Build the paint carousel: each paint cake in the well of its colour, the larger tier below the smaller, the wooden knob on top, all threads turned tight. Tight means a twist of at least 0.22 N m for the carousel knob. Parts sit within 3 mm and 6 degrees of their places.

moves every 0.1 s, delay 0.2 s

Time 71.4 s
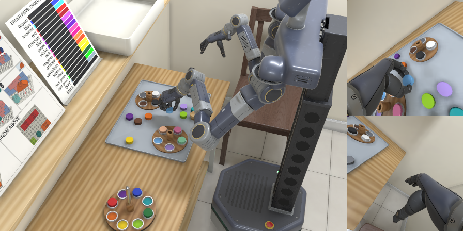C544 R562810681500600500405500532096t515488623i521606624m504606625r487607622l472604602e616809626 L504821586500600500598500480027t515474624i524432625m506432625r490460559l479460553e539782503

L486500454500513500500r499499499l500499499e524487456
L486503454500513500500e525485460
L487507457500513500500e523485467
L488512462500512500500t500488497r500499499e519486475
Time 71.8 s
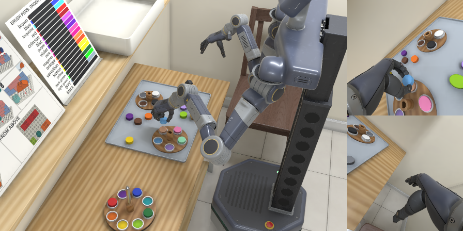C544 R562809680500600500405500532096t515488623i521606624m504606625r487607622l472604602e616809626 L496820564500600500591500458027t515474624i523432625m506432625r490459557l478459552e551775477

L493514475500508500500
L497513488
L500509496500501500500
L501505499
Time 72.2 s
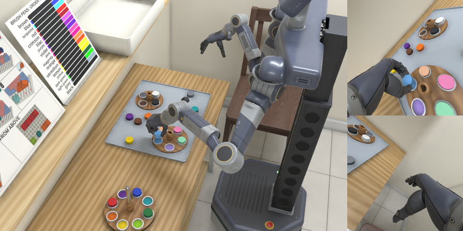C544 R562809680500600500405500532096t515488623i521606624m504606625r487607622l472604602e616809626 L491825550500600500584500445027t515474624i523432625m506432625r490458556l478458551e556771470

L501502501
hold
hold
L501499500
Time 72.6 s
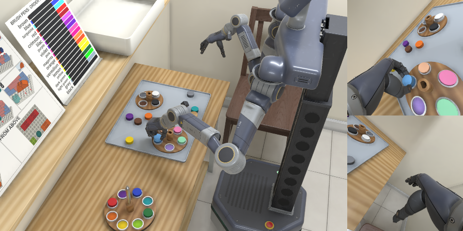C544 R562810680500600500405500532096t515488623i521606624m504606625r487607622l472604602e616809626 L491828549500600500583500444027t515474624i523432625m506432625r490458556l478458551e557772470

hold
hold
hold
L501499501
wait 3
L501502499
L501504499
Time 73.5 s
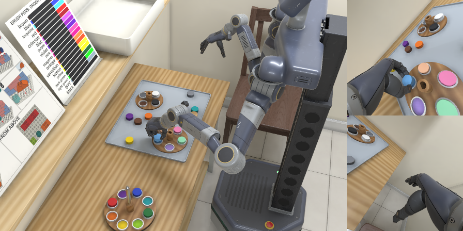C544 R562810680500600500405500532096t515488623i521606624m504606625r487607622l472604602e616809626 L491828550500600500583500444027t515474624i523432625m506432625r490458556l478458551e557772470

L501505499
L501505500
L501503500
hold
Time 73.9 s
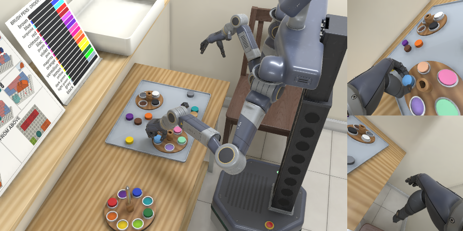C544 R562810680500600500405500532096t515488623i521606624m504606625r487607622l472604602e616809626 L491830549500600500583500444027t515474624i523432625m506432625r490458556l478458551e558773470

hold
L501501500t501491498i500504499m500505499r500499500
Lt500497500i500502500m500502500
L501501500t500501500i500499500m500499500r500501500
L501499500t500502500i500498500m500498500r500501500
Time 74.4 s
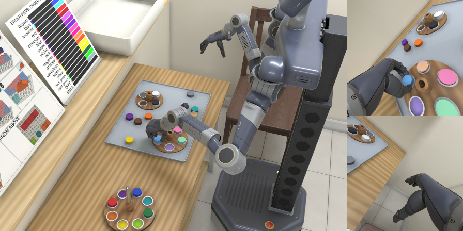C544 R562810680500600500405500532096t515488623i521606624m504606625r487607622l472604602e616809626 L491831549500600500583500444027t515474624i524432625m506432625r490458556l478458551e558774470

L501492501t500503500i500496500m500497500
L502483503499501500500t500504500i500496500m500496500
L507473511499503500500t500510500i500490500m500490500r500501504l500501501
L512467521500505500500i500492500l500502505e484487502
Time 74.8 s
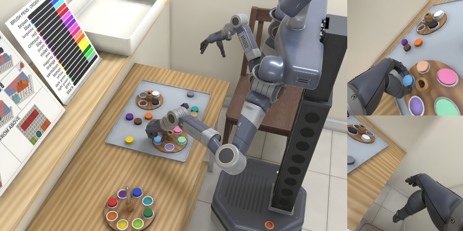C544 R562810680500600500405500532096t515488623i521606624m504606625r487607622l472604602e616809626 L491830549500600500583500444032t515477624i524429626m506429626r490459556l478458551e558773470

L518475532500505500500r500501507l500501504e481493509
L522486541500505500500e479500517
L524496545500506500500r500500504l500500502e479506523
L525503545500506500500e480510526
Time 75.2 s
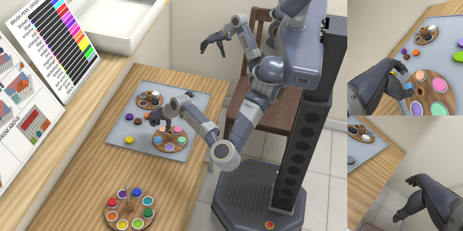C544 R562810680500600500405500532096t515488623i521606624m504606625r487607622l472604602e616809626 L496818558500600500580500440051t515486624i524420626m506420626r490460561l478460555e552769472

L525506545500505500500r500500502e481511529
L525506544500505500500l501500502e482510532
L524507544500506500500e484510534
L524508544501506501500e486510535
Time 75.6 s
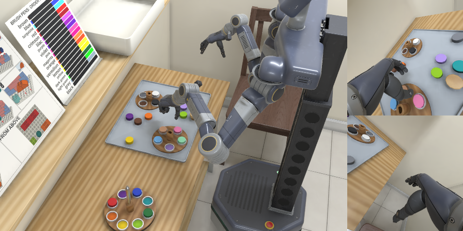C544 R562810680500600500405500532096t515488623i521606624m504606625r487607622l472604602e616809626 L507819578500600499574499433052t515487624i524420626m506420626r490460565l478460557e543773483

L523510542501505500500l500501501e488509536
L521512538500505500500e491509534
L515513526e496508524
L509512514
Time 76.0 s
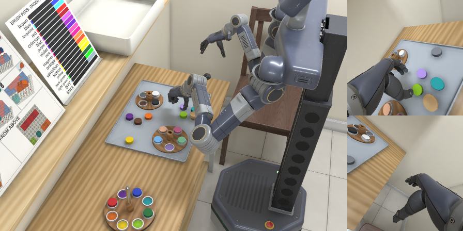C544 R562810680500600500405500532096t515488623i521606624m504606625r487607622l472604602e616809626 L517822597500600500568500427052t515487624i524420626m506420626r490460566l479460559e537777499

L504509505501501500500
L502505501
hold
hold
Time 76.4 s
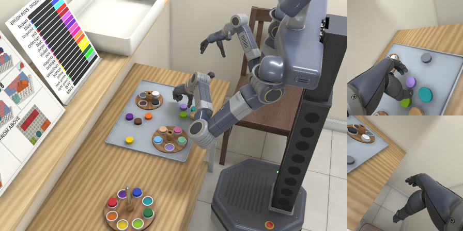C544 R562810680500600500405500532096t515488623i521606624m504606625r487607622l472604602e616809626 L522828605500600500566500425052t515487624i524420626m506420626r490460566l478461559e536780506

hold
L500506499t500491500i500509500m500509500
L500511499t500488500i500512500m500513500
L500511499t500488500i500512500m500512500
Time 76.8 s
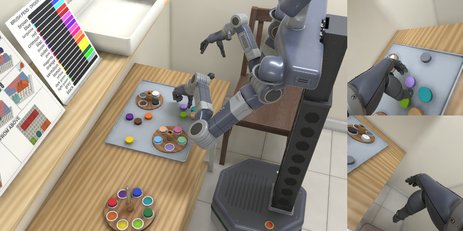C544 R562810680500600500405500532096t515488623i521606624m504606625r487607622l472604602e616809626 L522829605500600500565500424051t515487624i524420626m506420626r490460566l478461559e537780506

L500507499t500497500
L501503499t500502500i500502500m500501500
Lt501496499i499502499m500502499r500500499
Lt501491498i499505498m500505498r500500497l501499498
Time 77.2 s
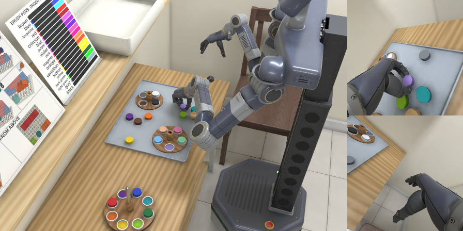C544 R562810680500600500405500532096t515488623i521606624m504606625r487607622l472604602e616809626 L522833605500600500565500424030t515477625i524432626m506432626r490460566l478461559e538782506

L501499499t501487497i499507498m500506497
L501491499m500506498r500500497l501499497
L500480496m500506498r500500497
L497469486r500500497l500500498e493485487
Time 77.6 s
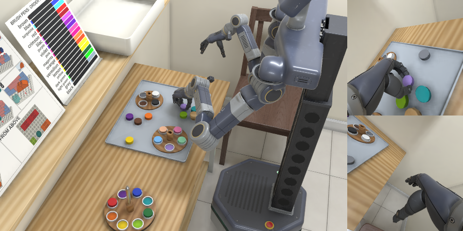C544 R562810680500600500405500532096t515488623i521606624m504606625r487607622l472604602e616809626 L522832605500600500566500424027t515476624i524433625m506433625r490460564l479460557e538782506

L493463473r500500497l500500498e495480476
L491470460r500500497l500500498e504483464
L489481451e515486455
L487491447r500499498l500499498e523487452
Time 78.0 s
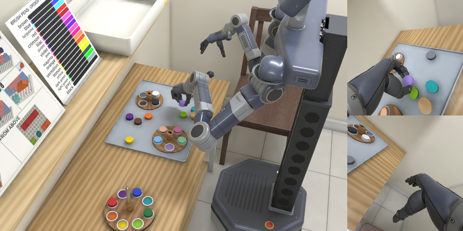C544 R562810681500600500405500532096t515488623i521606624m504606625r487607622l472604602e616809626 L519818594500600500566500425027t515476624i524433625m506433625r490460560l479460554e537775495

L487496446e528487454
L488499446e531486457
L487500446r499499499l500499498e532483461
L487501446e533482466
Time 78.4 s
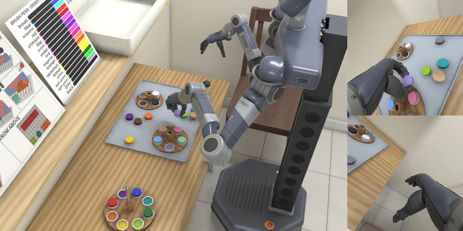C544 R562810680500600500405500532096t515488623i521606624m504606625r487607622l472604602e616809626 L512816570500600500565500424027t515476624i524433625m506433625r490459558l479459552e549769474

L487504447e533483471
L488513450r500499499e531488478
L490521456e526495486
L493522473e515501494
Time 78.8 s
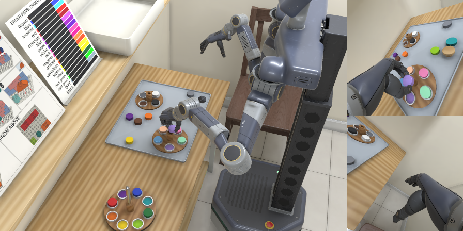C544 R562809680500600500405500532096t515488623i521606624m504606625r487607622l472604602e616809626 L506819547500600500566500425027t515476624i524433625m506433625r490458557l478458551e564763461

L497519489
L500513497
L501506500
hold
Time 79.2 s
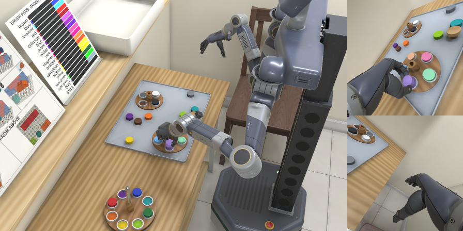C544 R562810680500600500405500532096t515488623i521606624m504606625r487607622l472604602e616809626 L504827539500600500566500424027t515476624i524433625m506433625r490458556l478458551e568763459

hold
hold
L501502500
L501504500
L501505500
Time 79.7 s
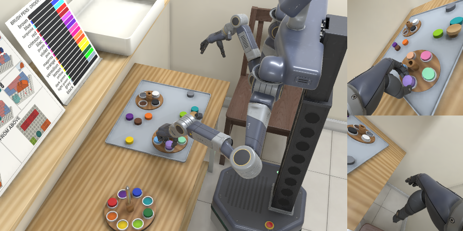C544 R562809680500600500405500532096t515488623i521606624m504606625r487607622l472604602e616809626 L504828539500600500566500424027t515476624i524433625m506433625r490458556l478458551e569764459

L501505500
L501503500
Lt500488498r500499499
hold
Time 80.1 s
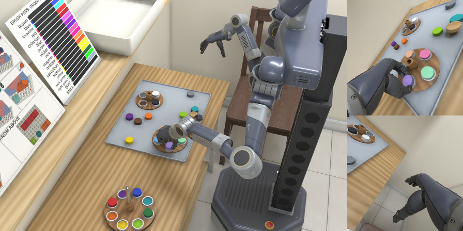C544 R562810680500600500405500532096t515488623i521606624m504606625r487607622l472604602e616809626 L504830539500600500565500424027t515476624i524433625m506433625r490458556l478458551e569765460

hold
L501500500t500491498i499505499m500504499
L501501500t500497500i500502500m500501500
Lt500501500i500499500m500499500
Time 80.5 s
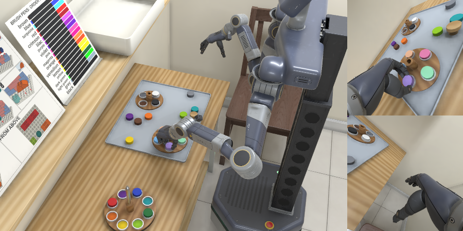C544 R562810680500600500405500532096t515488623i521606624m504606625r487607622l472604602e616809626 L504830539500600500565500424027t514476624i524433625m506433625r490457556l478458550e569766460

L501499500t500502500i500498500m500498500
L501492501t500503500i500496500m500497500
L501483501t500504500i500496500m500496500
L502470504t501509500i500489500m500489500r500502504l501502502
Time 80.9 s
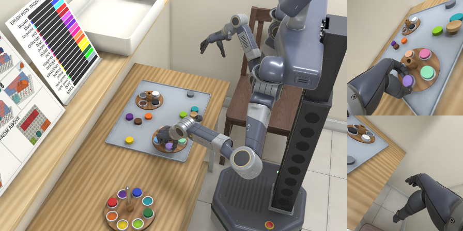C544 R562810680500600500405500532096t515488623i521606624m504606625r487607622l472604602e616809626 L504830539500600500566500424031t514478625i524432625m506431625r490457556l478458550e569766460

L504460509r500501503l501502505e490481496
L508462522500502500500r500502507l500501504
L511471534500504500500r500501504l500501506
L514487542500506500500
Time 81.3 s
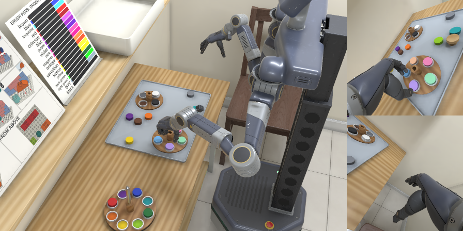C544 R562809680500600500405500532096t515488623i521606624m504606625r487607622l472604602e616809626 L505816542500600500565500424050t515486625i524421625m506421625r490458559l479460554e567760458

L515501546500507500500r500500502l501501504
L516509547500507500500r500500502e469512525
L515513546500507500500r500500502l500500501e470513528
L515515545500507500500r500500502e473516531
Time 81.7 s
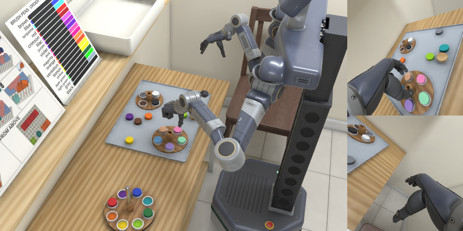C544 R562810680500600500405500532096t515488623i521606624m504606625r487607622l472604602e616809626 L512813564500600500557500418052t515487625i524420625m506420625r490460564l479461559e552762468

L515516545501507500500e477517533
L515518543501506500500e480516534
L514519539500506500500
L509517526500504500500
